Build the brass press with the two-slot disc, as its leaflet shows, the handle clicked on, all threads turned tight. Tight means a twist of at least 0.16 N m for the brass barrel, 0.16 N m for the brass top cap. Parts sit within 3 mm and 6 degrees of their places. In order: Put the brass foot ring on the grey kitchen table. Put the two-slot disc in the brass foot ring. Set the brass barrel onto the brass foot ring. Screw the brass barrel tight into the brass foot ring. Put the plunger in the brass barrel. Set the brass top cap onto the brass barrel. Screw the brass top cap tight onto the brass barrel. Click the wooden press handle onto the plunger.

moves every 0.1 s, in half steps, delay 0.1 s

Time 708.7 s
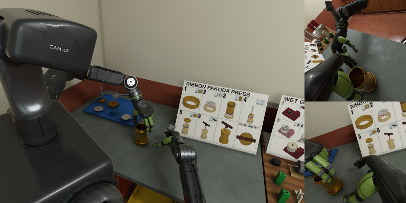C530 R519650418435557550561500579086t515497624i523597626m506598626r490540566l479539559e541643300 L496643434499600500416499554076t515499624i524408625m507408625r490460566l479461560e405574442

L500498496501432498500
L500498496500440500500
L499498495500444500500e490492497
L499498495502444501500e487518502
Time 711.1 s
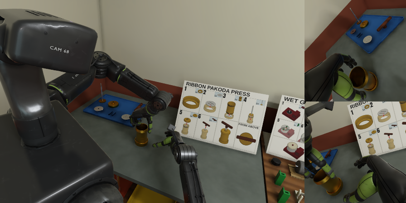C530 R519649418435557550561500579086t515497624i523597626m506598626r490540566l479539559e541643300 L496642433500600500582500442076t515499624i524408625m507408625r490460566l479461560e450567435

L498498499i500505500m500505500
Lt500495500i500505500m500505500
Lt500495500i500505500m500505500
Lt500495500i500505500m500505500
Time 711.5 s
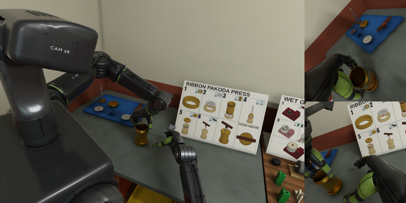C530 R519649418435557550561500579086t515497624i523597626m506598626r490540566l479539559e541643300 L496642433500600500582500442063t515492624i524415625m506414625r490460566l479461560e450567435

Lt500495500i500505500m500505500
L499498497t500498500i500501500m500501500
Lt501488499i499506500m500505499r500499498l500500499
Lt502477497i499511499m500510498r500500497l501500497
Lt502472495i499514499m500513497
Lr500500497l501499497
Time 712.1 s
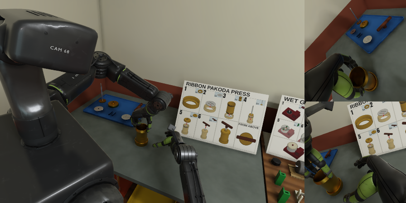C530 R519649418435557550561500579086t515497624i523597626m506598626r490540566l479539559e541643300 L496642433500600500582500442055t515488624i524417625m506418625r490460564l479461558e450567435

Lt501472495i498516498m499515497r500500497l501499497
hold
Lr500500497l500500498
Li499516498l500500498
